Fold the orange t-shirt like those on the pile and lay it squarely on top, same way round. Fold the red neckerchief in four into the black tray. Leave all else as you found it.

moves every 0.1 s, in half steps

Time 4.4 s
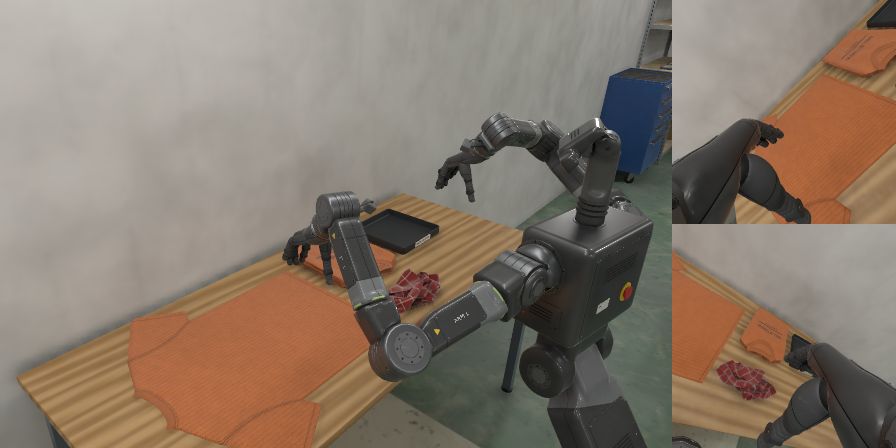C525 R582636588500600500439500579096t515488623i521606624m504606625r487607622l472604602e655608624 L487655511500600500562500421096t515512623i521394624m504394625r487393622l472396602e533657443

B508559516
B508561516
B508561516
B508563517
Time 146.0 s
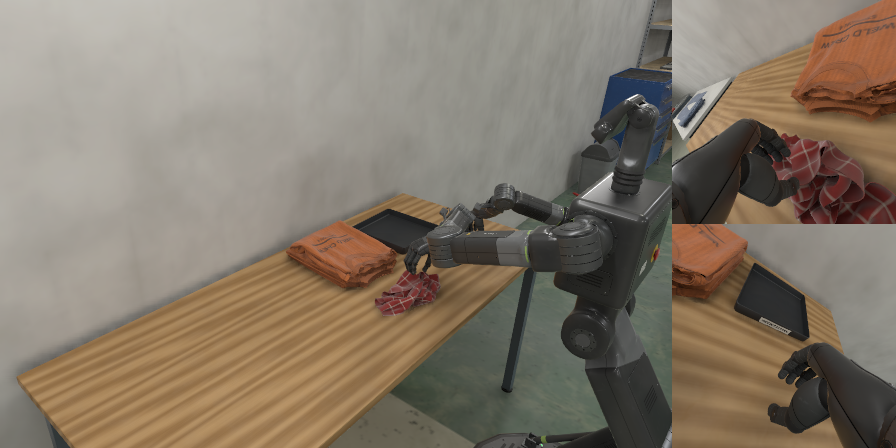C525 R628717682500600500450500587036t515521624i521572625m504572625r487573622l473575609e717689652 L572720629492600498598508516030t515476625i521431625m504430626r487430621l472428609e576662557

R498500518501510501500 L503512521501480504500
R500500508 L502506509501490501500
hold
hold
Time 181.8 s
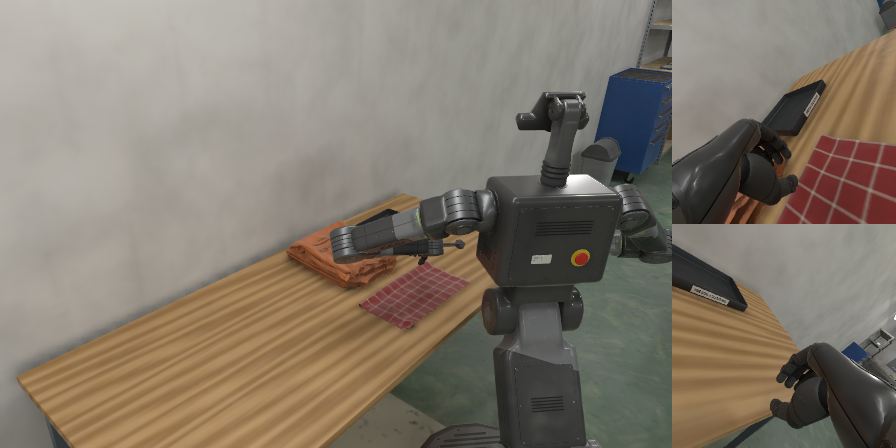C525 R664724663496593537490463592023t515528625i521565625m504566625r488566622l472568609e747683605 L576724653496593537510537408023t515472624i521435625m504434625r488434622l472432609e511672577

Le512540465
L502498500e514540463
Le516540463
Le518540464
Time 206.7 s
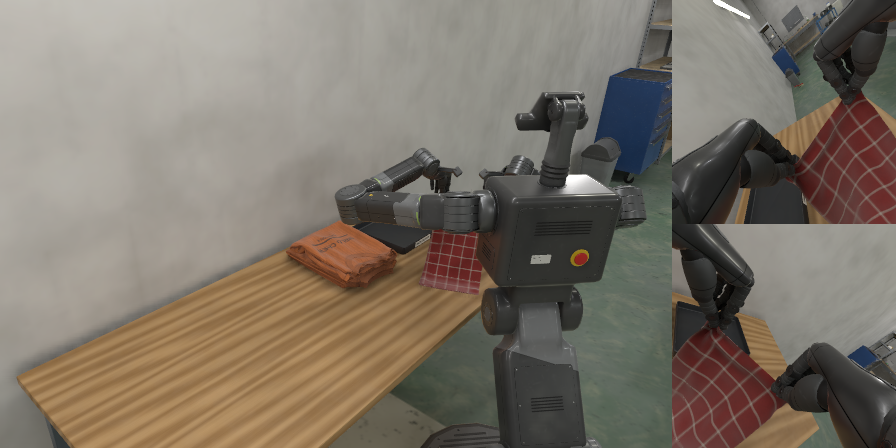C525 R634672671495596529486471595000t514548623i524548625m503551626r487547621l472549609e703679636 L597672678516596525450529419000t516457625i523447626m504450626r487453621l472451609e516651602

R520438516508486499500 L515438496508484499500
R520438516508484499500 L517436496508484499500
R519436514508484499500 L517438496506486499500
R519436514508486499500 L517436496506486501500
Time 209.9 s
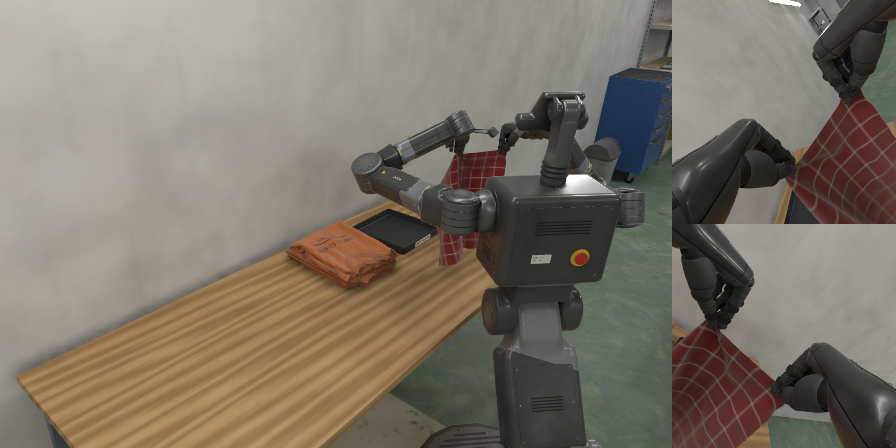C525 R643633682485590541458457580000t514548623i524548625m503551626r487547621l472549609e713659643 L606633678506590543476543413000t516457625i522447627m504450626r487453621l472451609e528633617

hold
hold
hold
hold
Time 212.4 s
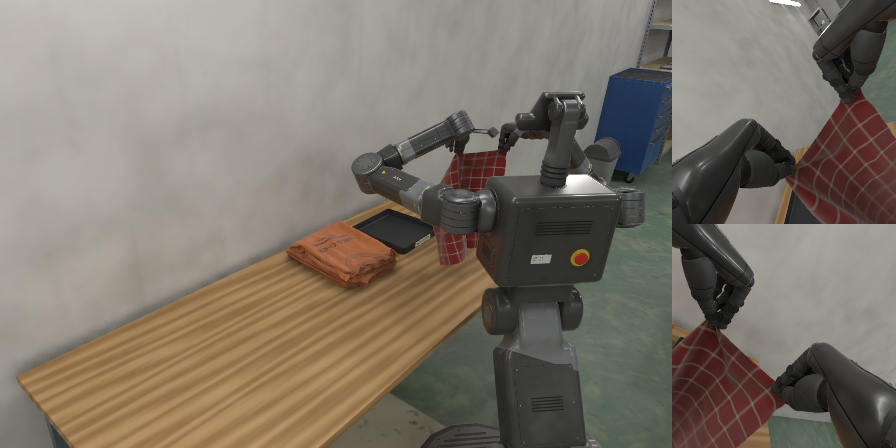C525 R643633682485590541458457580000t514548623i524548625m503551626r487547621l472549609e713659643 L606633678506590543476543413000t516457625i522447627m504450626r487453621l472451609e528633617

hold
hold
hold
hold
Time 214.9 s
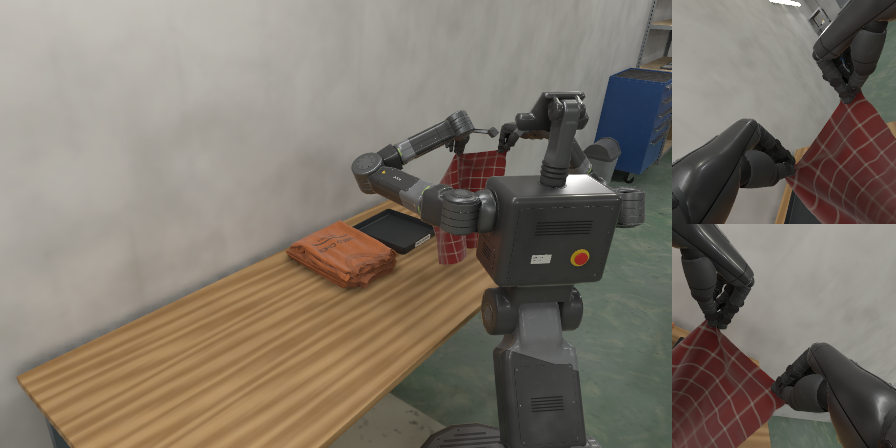C525 R643633682485590541458457580000t514548623i524548625m503551626r487547621l472549609e713659643 L606633678506590543476543413000t516457625i522447627m504450626r487453621l472451609e528633617

hold
hold
hold
hold
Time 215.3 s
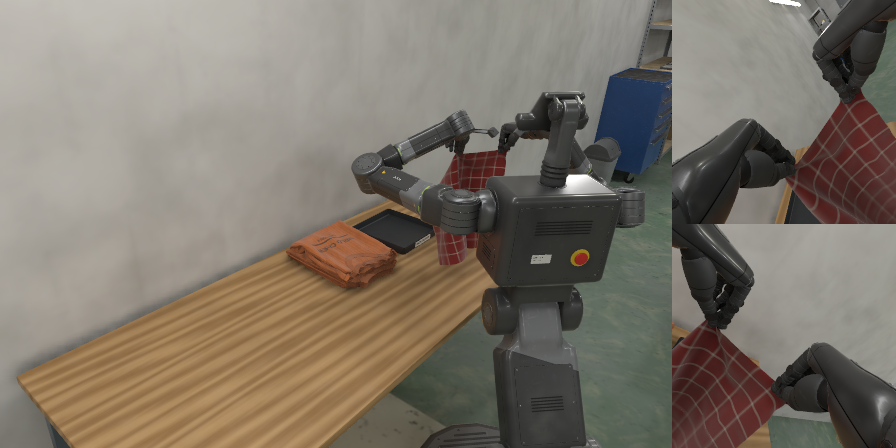C525 R643633682485590541458457580000t514548623i524548625m503551626r487547621l472549609e713659643 L606633678506590543476543413000t516457625i522447627m504450626r487453621l472451609e528633617

hold
hold
hold
hold
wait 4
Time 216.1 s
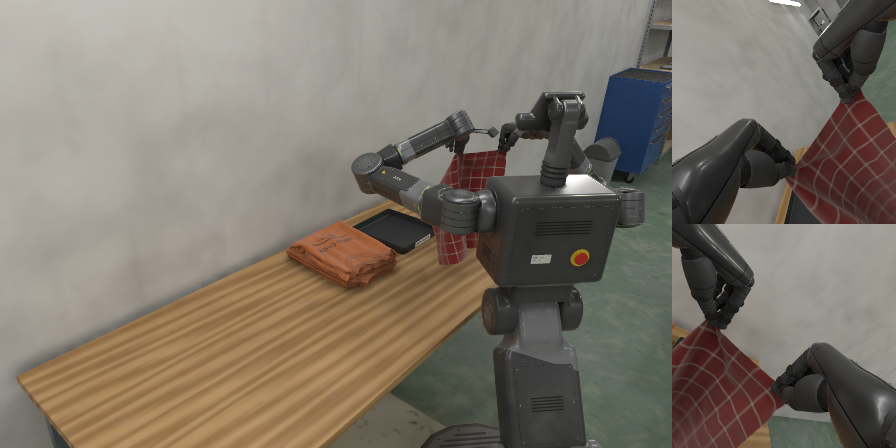C525 R643633682485590541458457580000t514548623i524548625m503551626r487547621l472549609e713659643 L606633678506590543476543413000t516457625i522447627m504450626r487453621l472451609e528633617

hold
hold
hold
hold
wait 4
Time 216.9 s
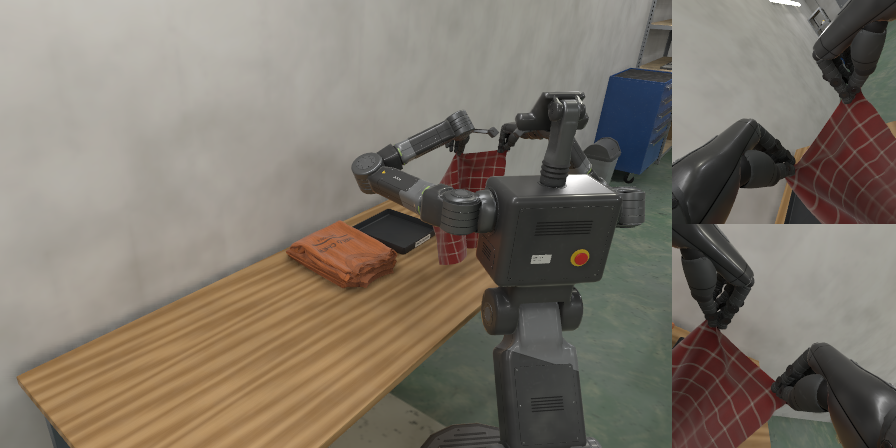C525 R643633682485590541458457580000t514548623i524548625m503551626r487547621l472549609e713659643 L606633678506590543476543413000t516457625i522447627m504450626r487453621l472451609e528633617

hold
hold
hold
hold
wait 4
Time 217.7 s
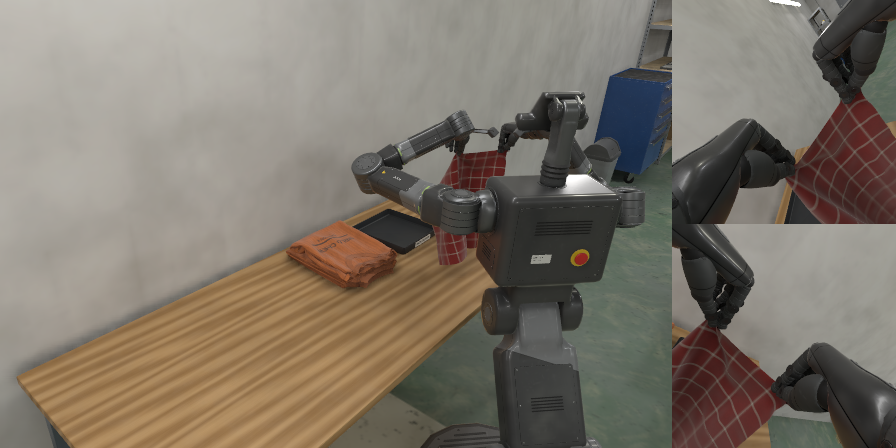C525 R643633682485590541458457580000t514548623i524548625m503551626r487547621l472549609e713659643 L606633678506590543476543413000t516457625i522447627m504450626r487453621l472451609e528633617

hold
hold
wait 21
B499498506
B496494517
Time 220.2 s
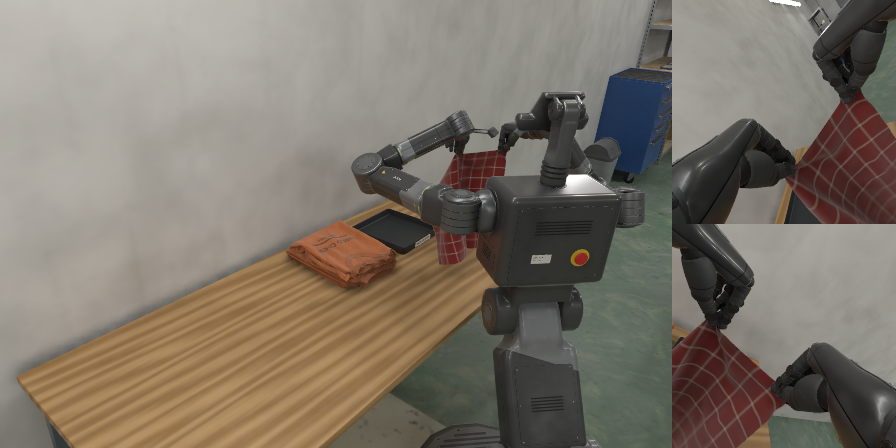C525 R643633682485590541458457580000t514548623i524548625m503551626r487547621l472549609e713659643 L606633677505590543477543413000t516457625i522447627m504450626r487453621l472451609e528633616

B493490530
B490486541
B488482553
B486479562
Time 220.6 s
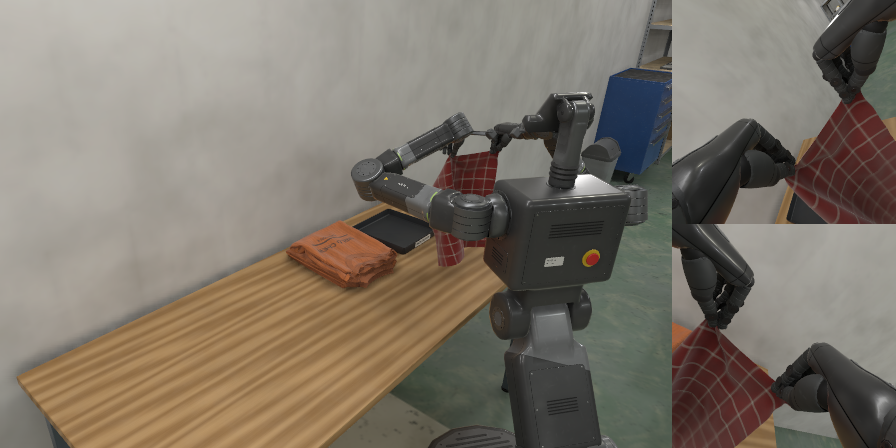C525 R635633678481590539449457575000t514548623i523548625m503551626r487547621l472549609e708659648 L598633670501590543487543411000t516457625i522447627m504450626r487453621l472451609e528633601

B485477569
B484474575
B483473578
B482472581
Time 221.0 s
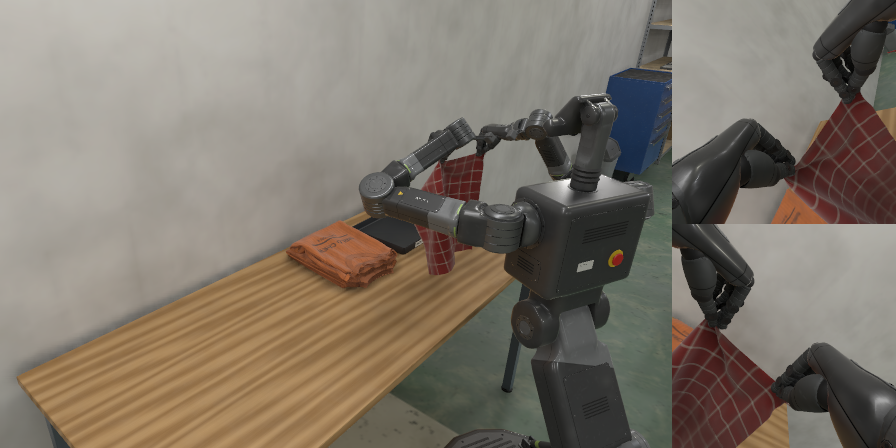C525 R620633670473590534434457562000t514548623i523548625m503551627r487547621l472549609e699659657 L586633654491590542506543410000t516457625i522447627m504450626r487453621l472451609e533633571

B483473579
Lt501477491i497516494m501507497 B484474577
Lt501479491i497515494m501506497 B484476573
B485477567
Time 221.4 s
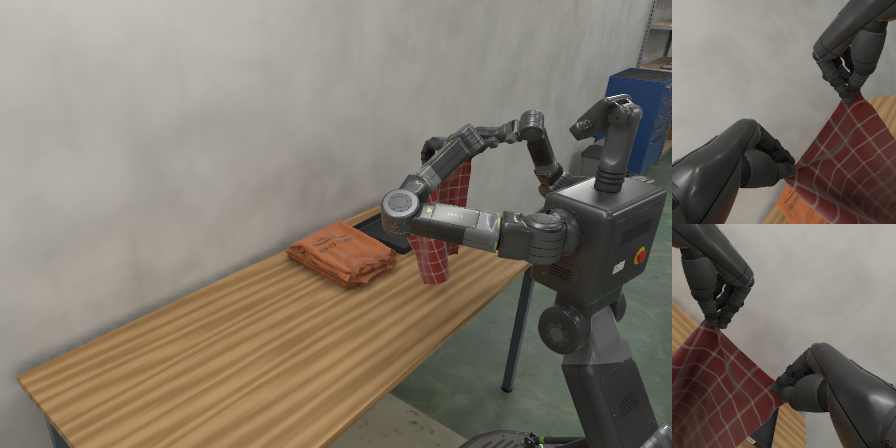C525 R608633659466590527422457546000t514548623i523548625m503552627r487547621l472549609e687659663 L579633635482590539526543413000t516458625i521446626m504451626r487453621l472451609e544633543

Lt502477491i499517494 B487480559
Lt503472488i499518493m500507496 B489483549
Lt502474489i498518493 B492488537
Lt501477491i496515494 B495492524
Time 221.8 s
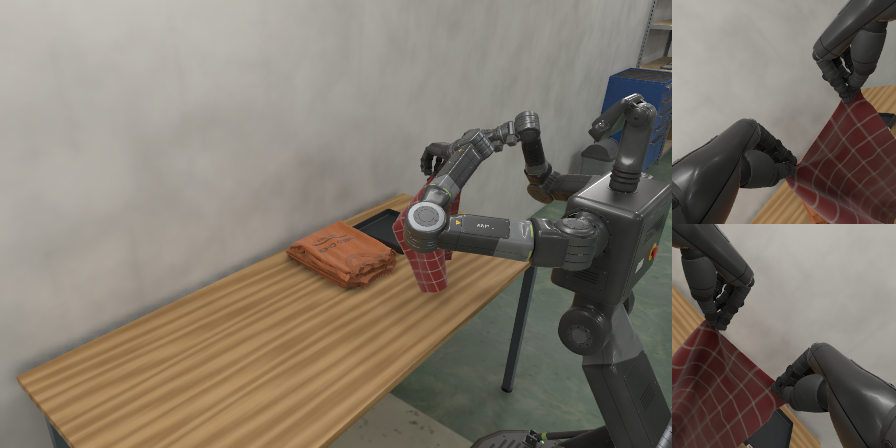C525 R602633650462590522416457534000t514548623i523548625m503552627r487547621l472549609e679659665 L576633622476590536539543418000t516457625i526449626m504450626r487453621l472451609e555633525

Lt501479492i494512495m501506497 B497496512
hold
Lt502479492
hold
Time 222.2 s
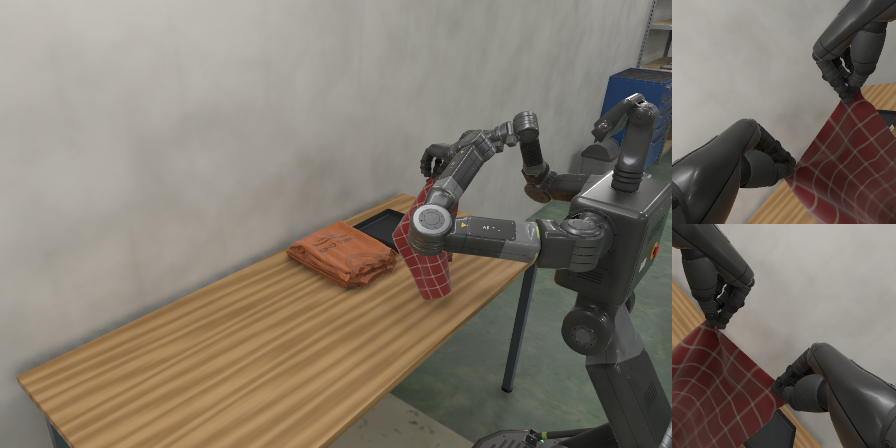C525 R600633648462590521416457532000t514548623i523548625m503552627r487547621l472549609e678659666 L575633621476590536541543419000t514457625i522449626m504449626r487453621l472451609e557633523

Rt503515493 Lt503476490i497514494m501508496
Lt503479492i498513495
Rt503519491i496487494m502491495 Lt504476490i498514494
Rt504523488i496486493m502489494 Lt505472488i499517493m501510495
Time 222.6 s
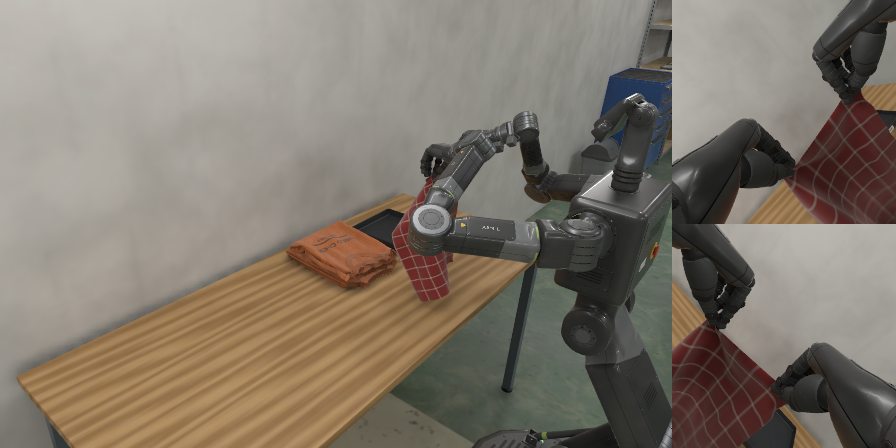C525 R600633648462590521416457532000t514548623i523547625m503552627r487547621l472549609e678659666 L575633620476590536541543419000t513457625i521449626m504448627r487453621l472451609e557633523

Rt504519491i497488494m502491495 Lt505468485i498519492m500511494
Rt504517493i498488495 Lt507465482i499522490m501513493
Rt505521491i499486494m502489495 Lt507461479i498523489m501514492
Rt506523489i500484493 Lt508460477i497524488
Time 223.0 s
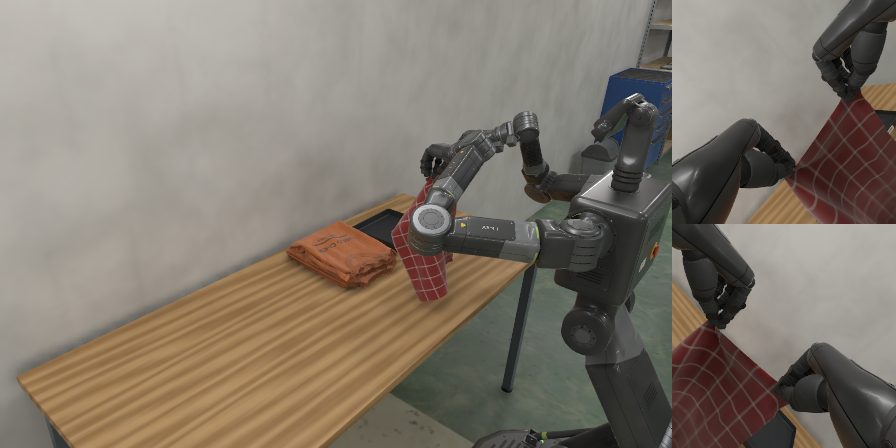C525 R600633648462590521416457532000t512549623i519548625m503553627r487547621l472549609e678659666 L575633621476590536541543419000t513456625i522450626m507447627r487453621l472451609e557633523

Rt506527486i499482492m502487494
Rt506528484i497482491m502486493
R501498499t506531481i496481490m501485492
Rt506533480i496480490 Li496522489
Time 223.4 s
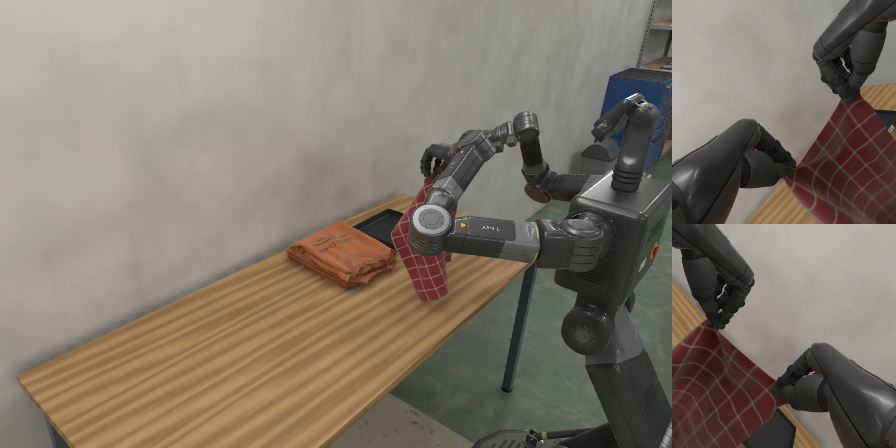C525 R600633648462590521416457532000t515549623i522547625m507555628r487547621l472549609e678659666 L575633620476590536541543419000t513456625i522451625m503448627r487453621l472451609e557633523

Rt504526486i496484492m498485493 L503498500t506467483i497518491m501513493
Rt503518491i497488494m496486493 Lt505475489i497514494m501511495
Rt503512495i497491496m498488494 Lt505481492i498511495m502509496
Rm501488494
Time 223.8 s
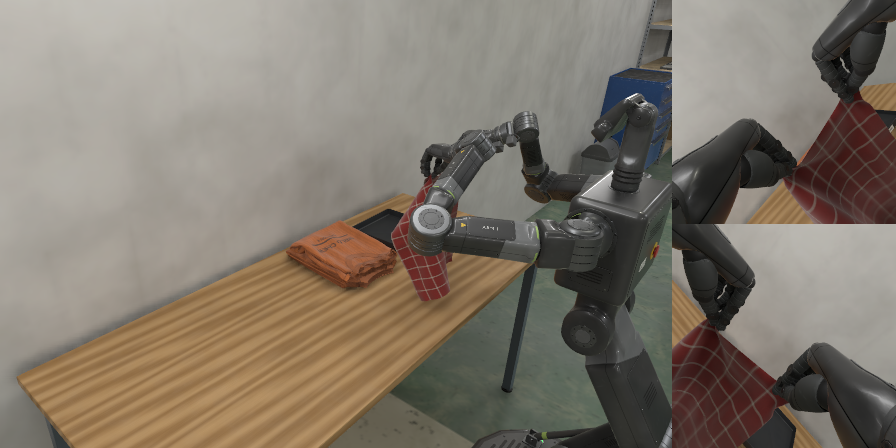C525 R600633648462590521416457532000t512550622i521546624m502556628r487547621l472549609e678659666 L575633621476590536541543419000t513456625i524451625m502448627r487453621l472451609e557633523

Lt504480492
Ri500490496
hold
hold
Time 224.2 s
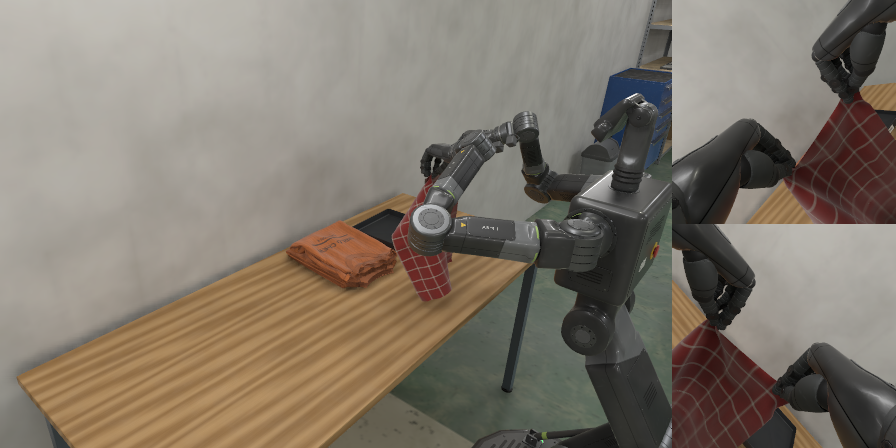C525 R600633648462590521416457532000t512550623i522546624m503556628r487547621l472549609e678659666 L575633621476590536541543419000t512456624i522450626m503447627r487453621l472451609e557633523

hold
hold
hold
hold
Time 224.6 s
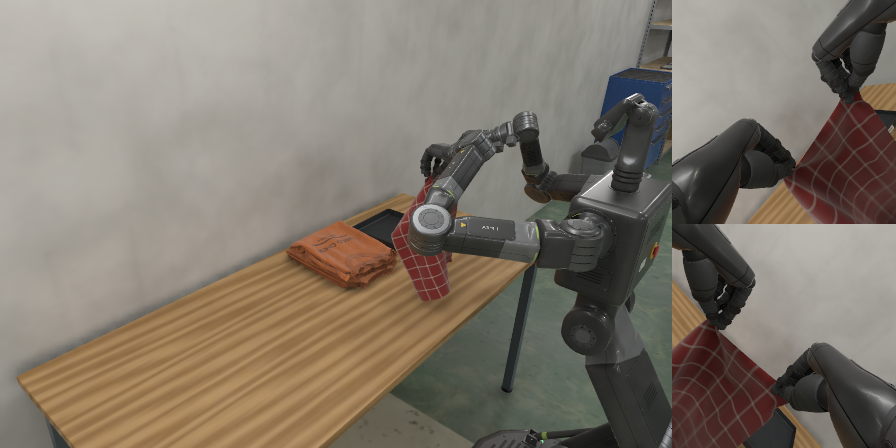C525 R600633648462590521416457532000t512550623i522545624m503556628r487547621l472549609e678659666 L575633621476590536541543419000t512456624i522450626m503447627r487453621l472451609e557633523

hold
hold
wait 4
L503496497
L503494497t504489496i499505498m501503497r499494501l499495501
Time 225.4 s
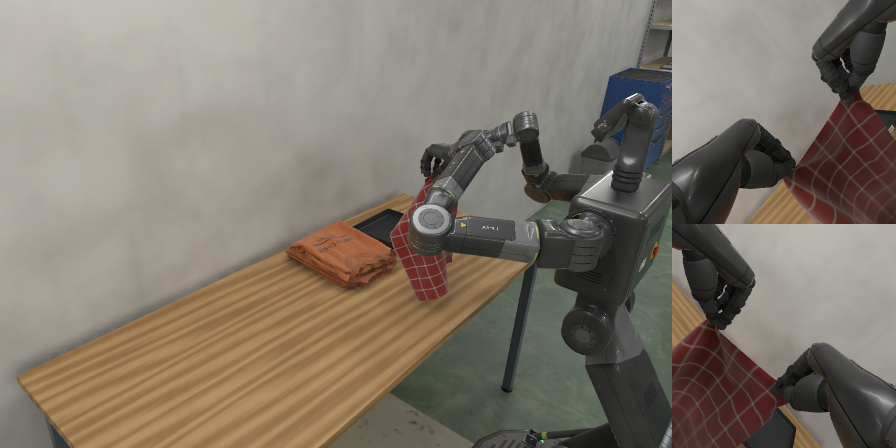C525 R600633648462590521416457532000t512550623i522545624m503556628r487547621l472549609e678659666 L575633621476590535541543419000t512456624i522450626m503447627r487453621l472451609e557633523

Lt503509501i499487502m501488500r499485502l497485502
L501494499t503528501i500474501m501478499r499471501l499473501
L501494499t504527500i499473499m501474499r500477500l501473499
R503496497 L500494494501500499500t501523499m500483499r501487499
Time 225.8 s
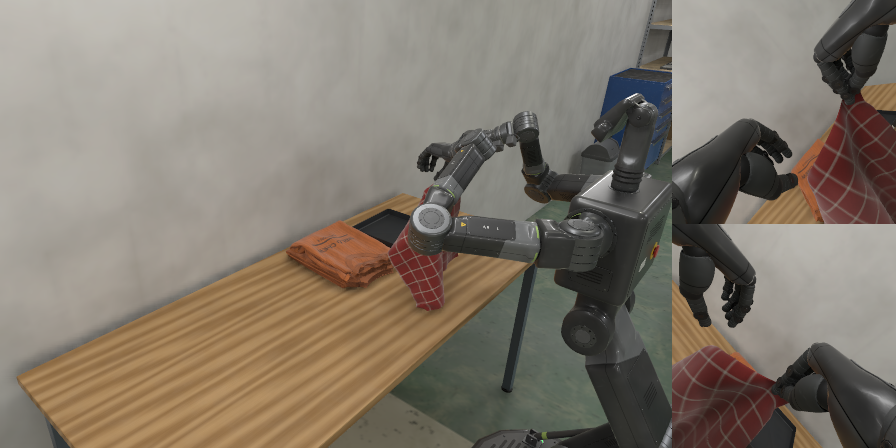C525 R600633648462590521416457532000t512550623i522545624m503556628r487547621l472549609e678659666 L575633620476590535541543419033t515476626i522428627m504428626r486428623l470427611e557633523

R504490499499504501500 L488500475502498493500i499492499m500493499r501492499l502492499
R504482499500506503500 L474508456504494486500
R503478497500508503500 L465510443504492483500t499501500
R503478494500508503500 L463510439504492483500i500501500
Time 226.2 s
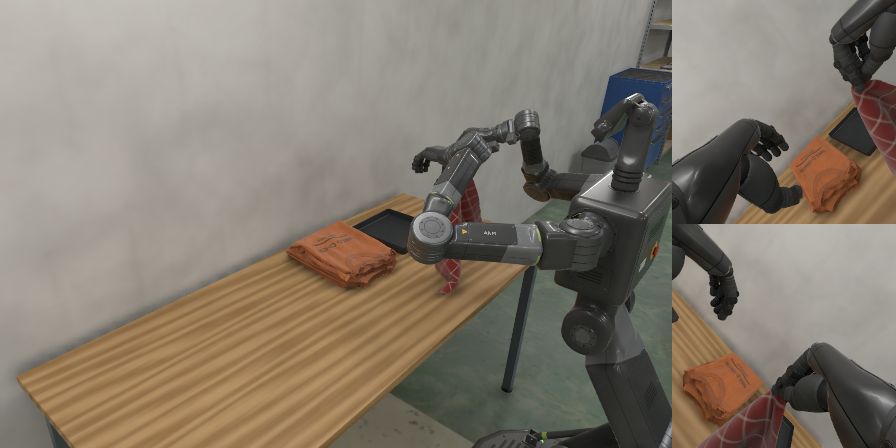C525 R601631649461590522418456535000t512550623i522545624m503556628r487547621l472549609e676657666 L571634614482591537546541421051t515486624i521420626m504421625r487421622l472418610e556636515

R504478496500510503500 L463510439504492483500
R506478500500510503500 L466514445505492482500
R506480500500508503500 L474530453508492479500
R506480500500508503500 L483550461511492474500
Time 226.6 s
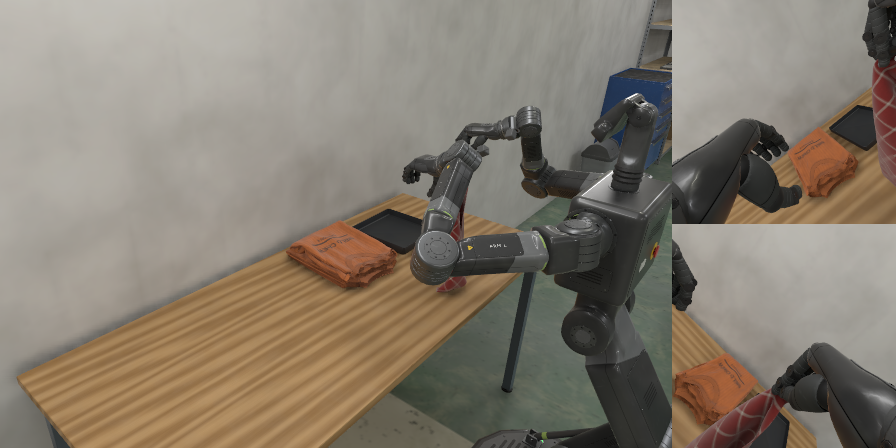C525 R601627648461589524421454540000t512550623i522545624m503556628r487547621l472549609e674654665 L564638602491591540556538426050t515486624i521421626m504421625r487420622l472419610e557640500

R506480500500508503500e496480501 L489560467511492471500e516530426
R504480499500508503500e501476507 L490560468513492472500
R506480500500508503500e505470509 L489560470514492471500
R507480499500508503500e505470509 L490560468514492471500
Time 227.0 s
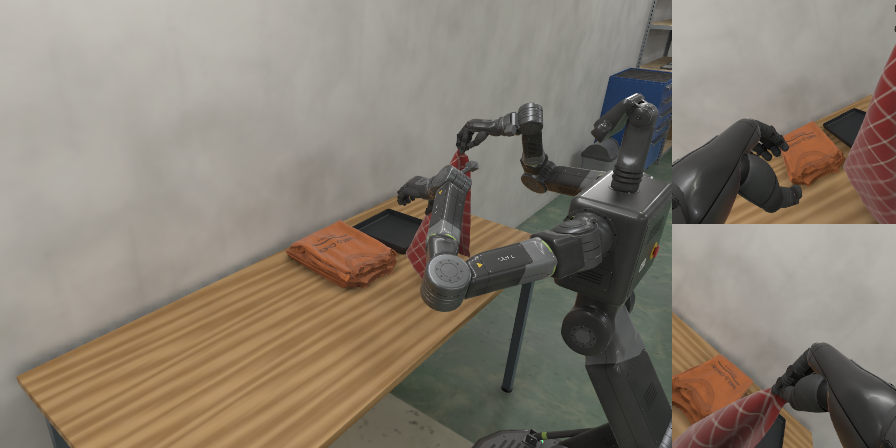C525 R601623648461588526424453545000t512550623i522545624m503556628r487547621l472549609e674649666 L562650596507588548567532433050t515486624i521421626m504421625r487420622l472419610e562646484

R507478499501508504500e504472507 L490560468513492472500
R506480500501506504500e501476504 L490562468513492472500
R506480500500506503500e501476504 L489562467514492471500
R506480500500508503500e505468506 L489562467514492471500
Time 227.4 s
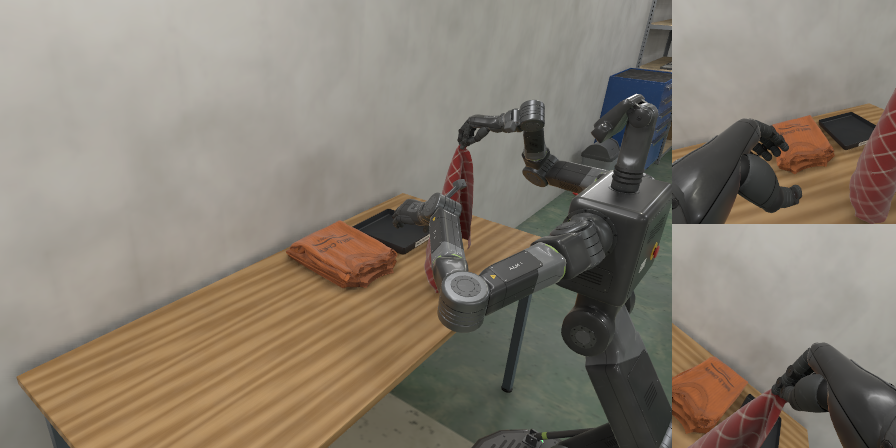C525 R602620648460587528427451548000t512550623i522545624m503556628r487547621l472549609e674644667 L560663590521580557576523439050t515486624i521421626m504421625r487420622l472419610e568648470

R507478499500508503500e505468506 L490562468513492472500
R506480500500508503500e504472504 L491562473513492472500
R506486500500506503500e503480503 L497562481514490477500
R504488502500506503500e507478505 L502562490517490480500
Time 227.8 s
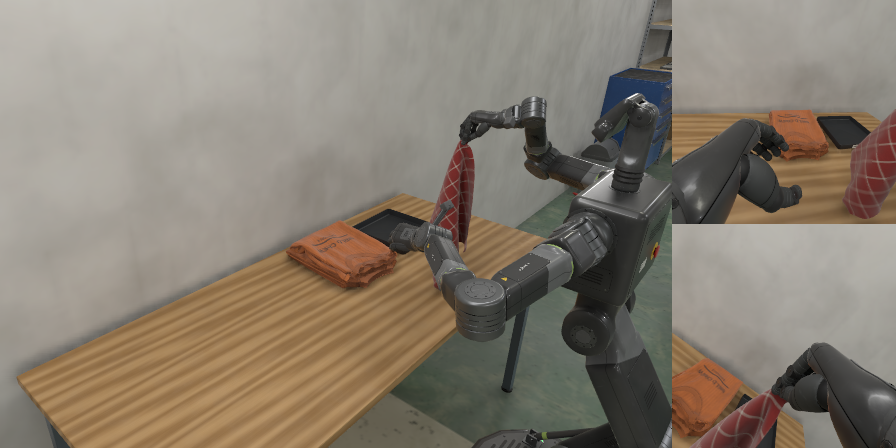C525 R602616648460586531431450552000t512550623i522545624m503556628r487547621l472549609e675638668 L558675585531569566583514446050t515486624i521421626m504421625r487420622l472419610e574646462

R506490500501504501500e506480503 L507564496515490481500
R506490500501504501500e507474502 L506560497516490482500
R506492500501504501500e508480503 L509562498516490482500
R504490502501506501500e508478503 L509562498516490482500e507526496
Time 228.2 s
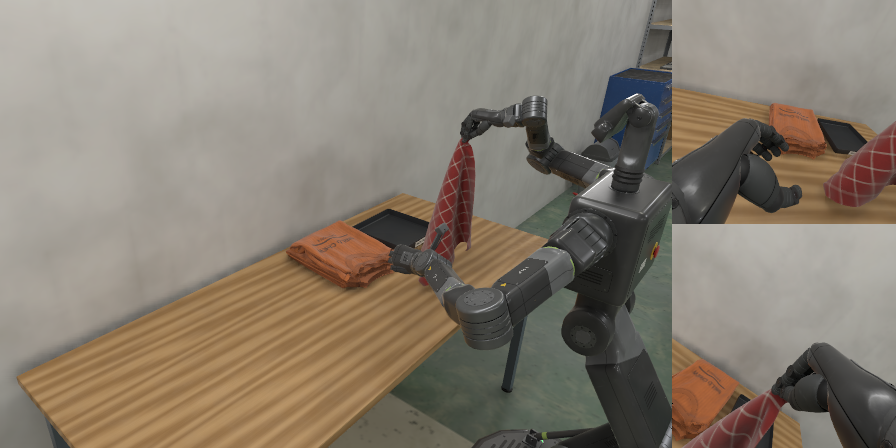C525 R603615648460586533433449554000t512550623i522545624m503556628r487547621l472549609e677634669 L559688584534556575588509453050t515486624i521421626m504421625r487420622l472419610e576650461

R504492499501506501500e507478502 L509564498516490482500e524568497
R504490499e507476502 L509560498516490482500e537586493
R506492500501504501500e508480503 L509568495515488481500
R504490502500506503500e508480503 L506564495515488484500
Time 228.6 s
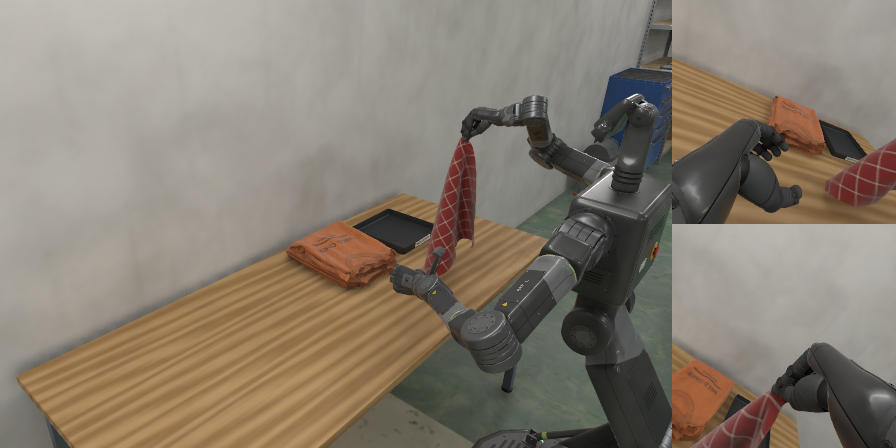C525 R603613648461585535435448556000t512550623i522545624m503556628r487547621l472549609e678629669 L561700584535543583591503460050t515486624i521421626m504421625r487420622l472419610e582665460

R504492502500504503500 L504538499510492491500
hold
hold
hold
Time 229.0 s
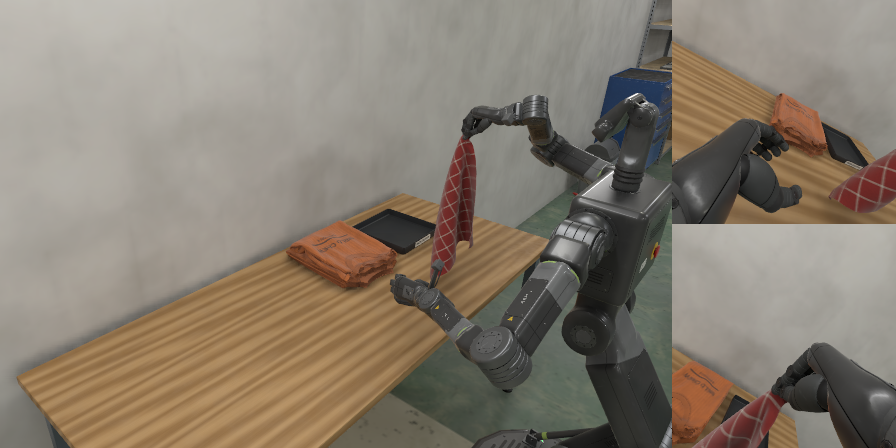C525 R603612648460585535437447557000t512550623i522545624m503556628r487547621l472549609e679628669 L561705584534537586593500463050t515486624i521421626m504421625r487420622l472419610e587672460

hold
hold
hold
hold
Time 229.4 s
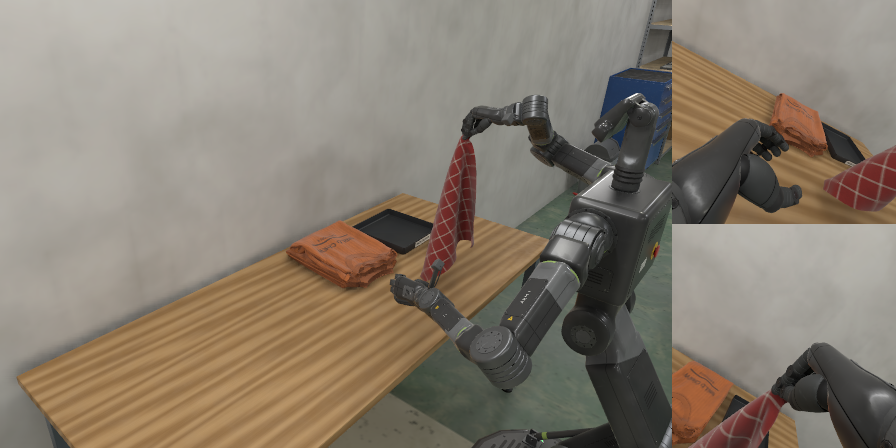C525 R603612648460585535437447557000t512550623i522545624m503556628r487547621l472549609e679628669 L561705584534537586593500463050t515486624i521421626m504421625r487420622l472419610e587672460

hold
hold
hold
hold
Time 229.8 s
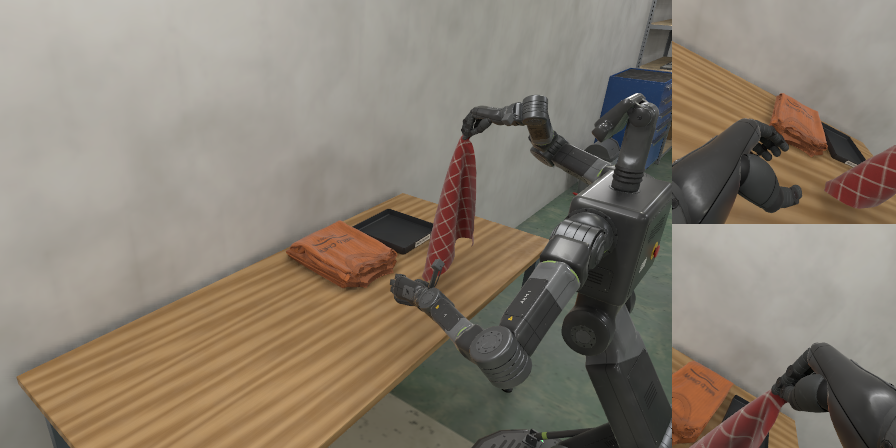C525 R603612648460585535437447557000t512550623i522545624m503556628r487547621l472549609e679628669 L561705584534537586593500463050t515486624i521421626m504421625r487420622l472419610e587672460

hold
hold
hold
hold
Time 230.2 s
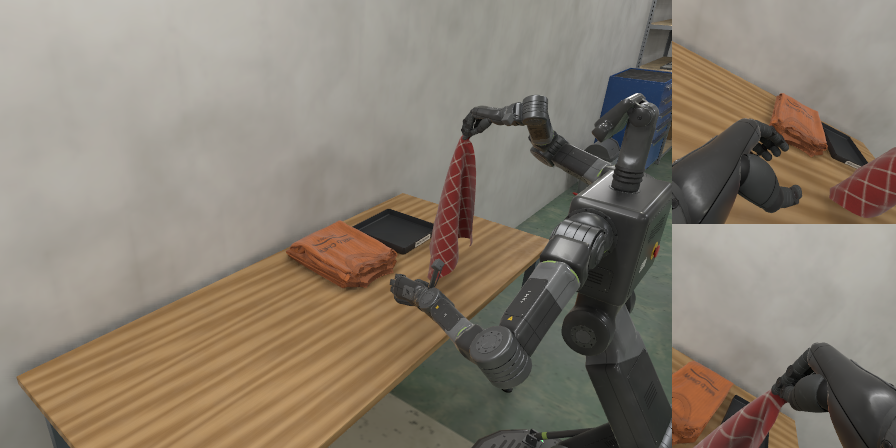C525 R603612648460585535437447557000t512550623i522545624m503556628r487547621l472549609e679628669 L561705584534537586593500463050t515486624i521421626m504421625r487420622l472419610e587672460

hold
hold
hold
hold
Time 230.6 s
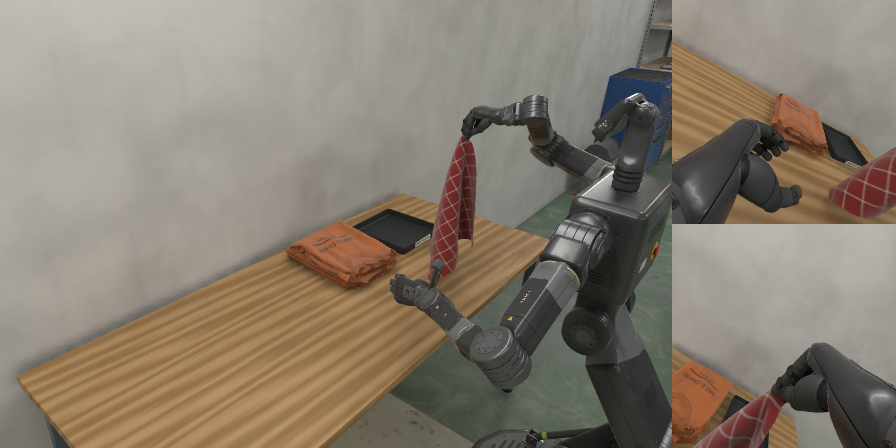C525 R603612648460585535437447557000t512550623i522545624m503556628r487547621l472549609e679628669 L561705584534537586593500463050t515486624i521421626m504421625r487420622l472419610e587672460

hold
hold
hold
hold
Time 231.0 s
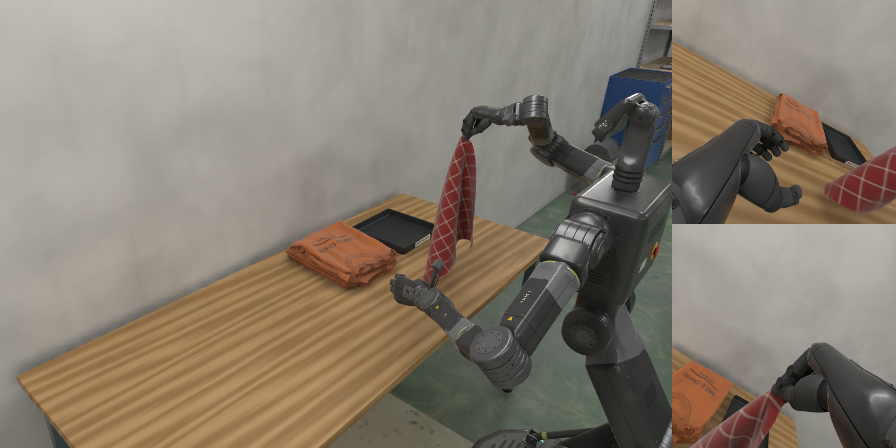C525 R603612648460585535437447557000t512550623i522545624m503556628r487547621l472549609e679628669 L561705584534537586593500463050t515486624i521421626m504421625r487420622l472419610e587672460

hold
hold
hold
hold
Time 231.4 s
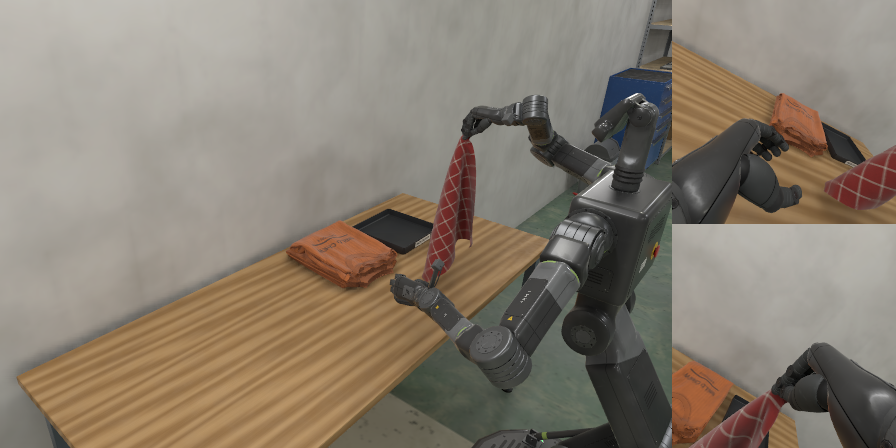C525 R603612648460585535437447557000t512550623i522545624m503556628r487547621l472549609e679628669 L561705584534537586593500463050t515486624i521421626m504421625r487420622l472419610e587672460

hold
hold
hold
hold
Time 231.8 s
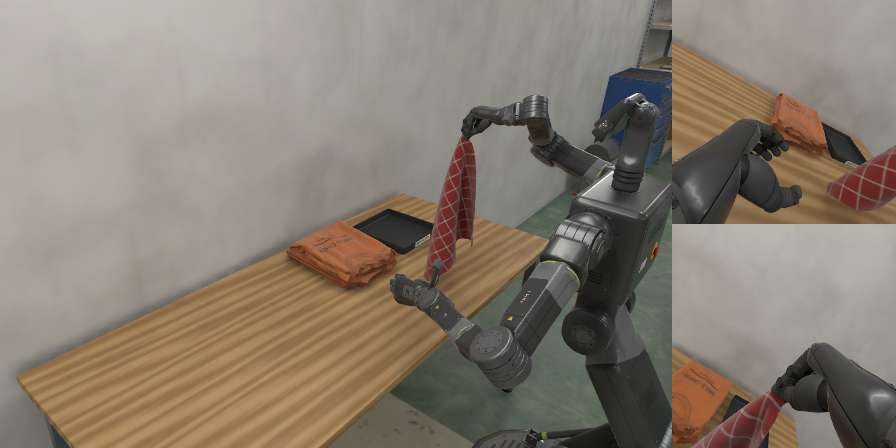C525 R603612648460585535437447557000t512550623i522545624m503556628r487547621l472549609e679628669 L561705584534537586593500463050t515486624i521421626m504421625r487420622l472419610e587672460

hold
hold
hold
hold
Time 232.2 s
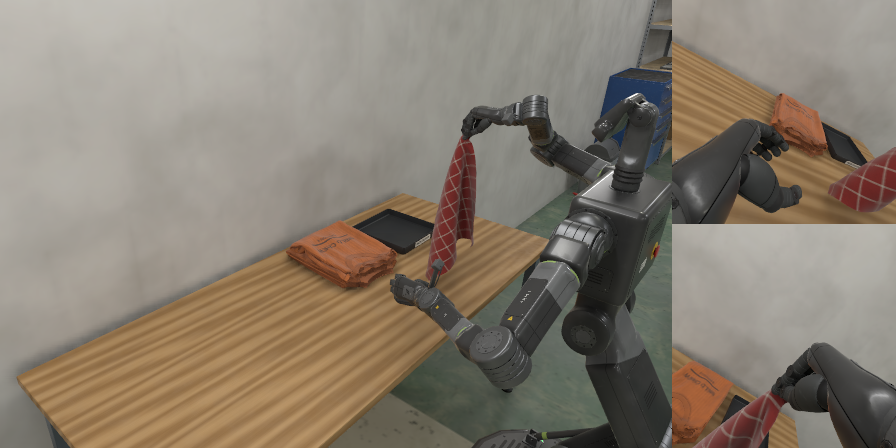C525 R603612648460585535437447557000t512550623i522545624m503556628r487547621l472549609e679628669 L561705584534537586593500463050t515486624i521421626m504421625r487420622l472419610e587672460

hold
hold
hold
hold
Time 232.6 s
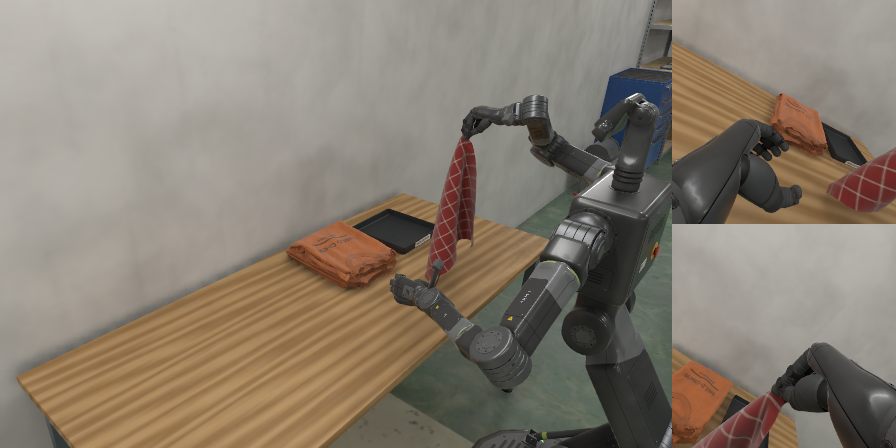C525 R603612648460585535437447557000t512550623i522545624m503556628r487547621l472549609e679628669 L561705584534537586593500463050t515486624i521421626m504421625r487420622l472419610e587672460

hold
hold
hold
hold
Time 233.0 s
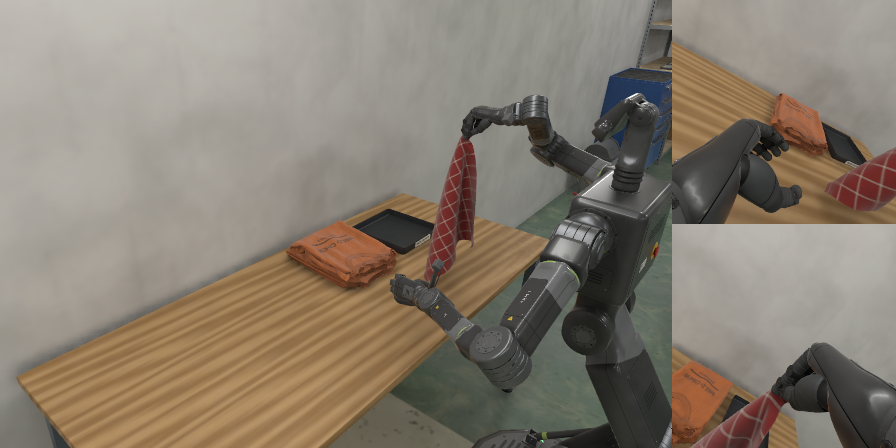C525 R603612648460585535437447557000t512550623i522545624m503556628r487547621l472549609e679628669 L561705584534537586593500463050t515486624i521421626m504421625r487420622l472419610e587672460

hold
hold
hold
hold
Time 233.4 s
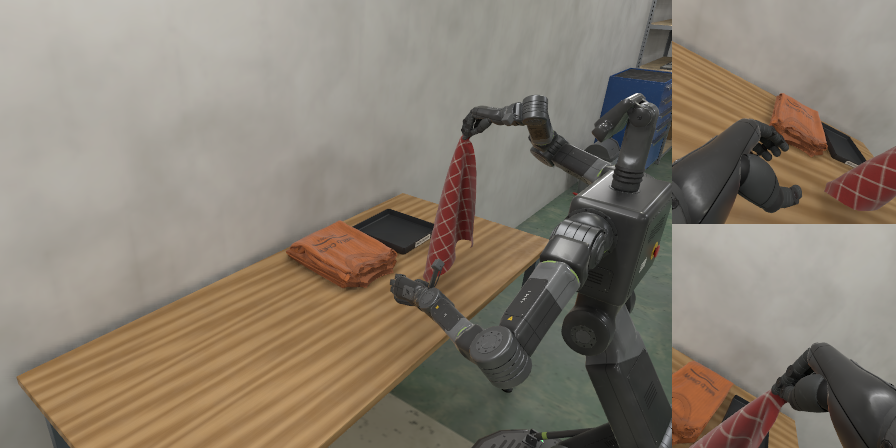C525 R603612648460585535437447557000t512550623i522545624m503556628r487547621l472549609e679628669 L561705584534537586593500463050t515486624i521421626m504421625r487420622l472419610e587672460

hold
hold
hold
hold
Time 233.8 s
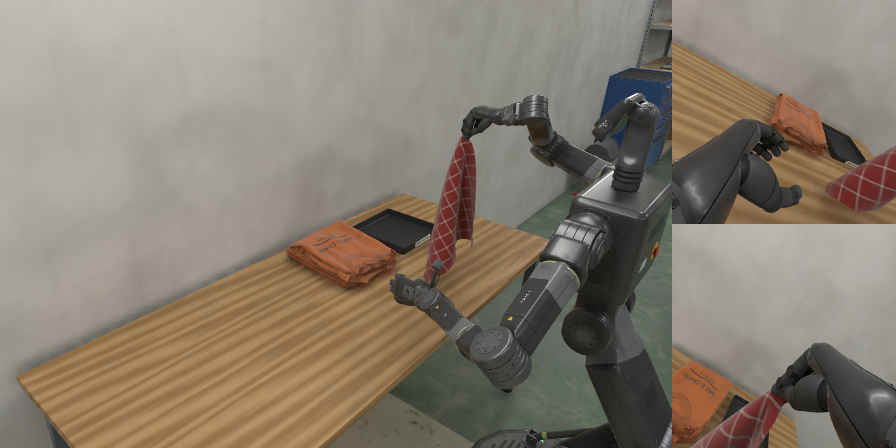C525 R603612648460585535437447557000t512550623i522545624m503556628r487547621l472549609e679628669 L561705584534537586593500463050t515486624i521421626m504421625r487420622l472419610e587672460

hold
hold
hold
hold
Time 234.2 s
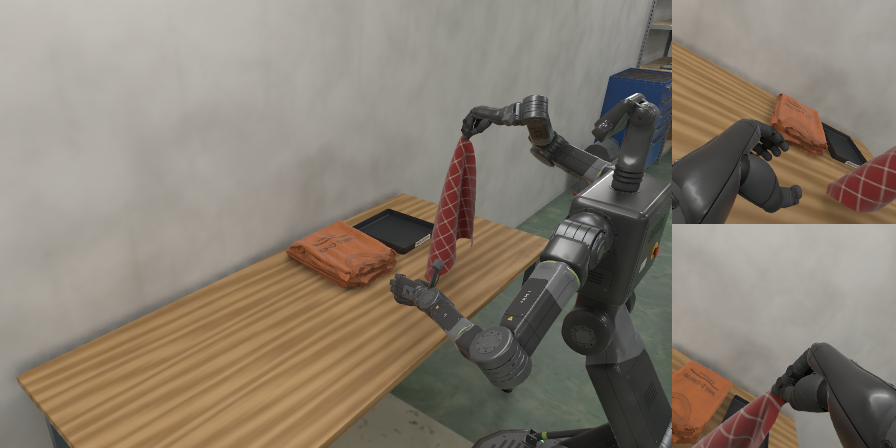C525 R603612648460585535437447557000t512550623i522545624m503556628r487547621l472549609e679628669 L561705584534537586593500463050t515486624i521421626m504421625r487420622l472419610e587672460

hold
hold
hold
hold
R504496499503494500500 L500498506500504500500
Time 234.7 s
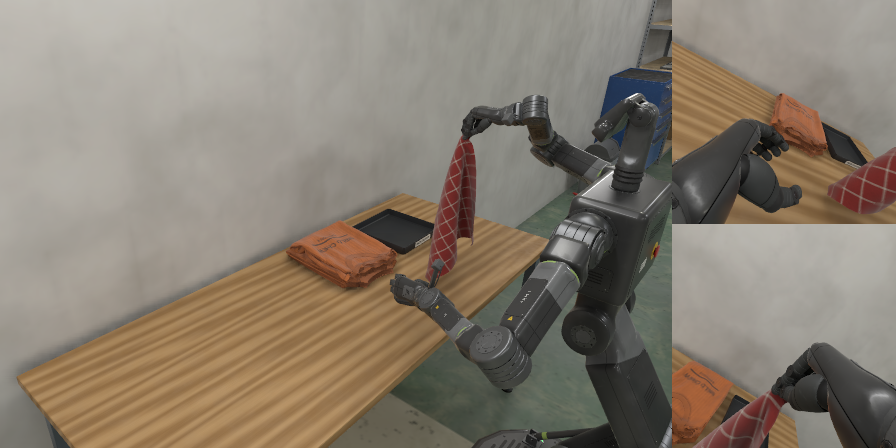C525 R603612648460585535437447557000t512550623i522545624m503556628r487547621l472549609e679628669 L561705584534537586593500463050t515486624i521421626m504421625r487420622l472419610e587672460

R503496497504488499500e519490507 L495498510500506500500
R503494494506480500500e531488510 L489498515500510500500
R502492493506476500500 L486498518499514499500
R503492492507470499500 L483496520500516500500
